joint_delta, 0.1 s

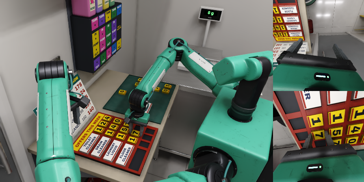R joints 108 20 -111 114 -81 71 -12, 462 -18 932, 0 0 -100, 98 21 0, 43. L joints 128 59 -99 99 -67 110 -137, 520 360 1211, 0 0 -100, 0 100 0, 110. Torso joints 594. Camera 65 702 1730, 41 -72 -56, -85 -52 5

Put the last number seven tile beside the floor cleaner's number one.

R499499499500499499501515 L500500500499500500500500
